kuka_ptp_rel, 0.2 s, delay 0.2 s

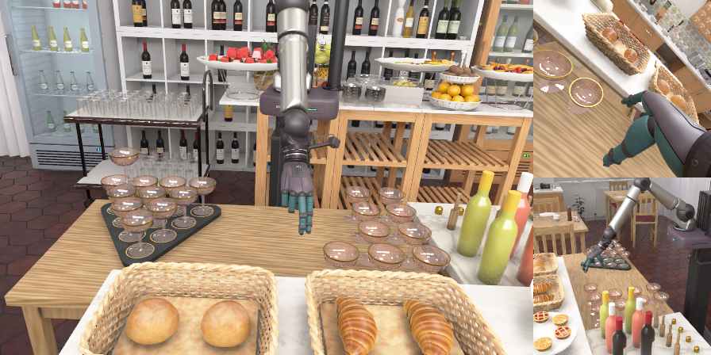R joints -3 57 6 88 -31 -1 22, 659 106 167, -1 0 -100, 97 25 -1, 96, tips 15 -12 123, 24 105 125, 6 107 125, -10 40 66, -21 39 60. Torso joints 817. Base. Camera 1530 151 639, -91 -14 -39, -17 98 4

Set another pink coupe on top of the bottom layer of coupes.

PTP_REL {A1 -1.39, A2 3.00, A3 1.68, A4 -4.61, A5 -0.19, A6 1.72, A7 -0.90}
